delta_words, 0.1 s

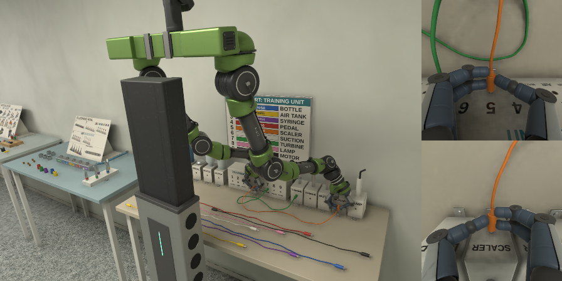R 543 823 1213, 0 100 0, -89 0 46, 6, tips 0 -12 128, 12 11 130, -12 12 130. L 170 823 1459, -1 100 0, -79 -1 62, 6, tips 0 11 128, 12 -11 130, -12 -13 130. Base. Camera 866, -3 33 94, 100 8 0

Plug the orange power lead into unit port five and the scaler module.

R right 6 up 1 away 9 tipaway 0 close 6t500509494i500492496m500492496 L right 6 up 2 away 9 tipaway 0 close 6t500492495i500508496m500509496 B500500500
